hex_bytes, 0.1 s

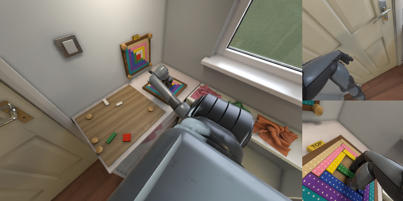R 109 612 640, -3 100 -3, 64 5 77, 26, tips 16 25 124, 25 69 125, 6 67 125, -14 43 56. L -643 404 -154, 0 100 0, 77 0 -64, 96, tips 17 13 122, 29 -106 123, 6 -107 125, -18 -107 121. Base. Head -50 51. Camera 639, 0 78 63, 100 0 0

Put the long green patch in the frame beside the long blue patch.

8228077E18BD806802BA380080080080080080080080E8007FD7F2819800800800800800800000800800800800800800800800800800800800800800800800800
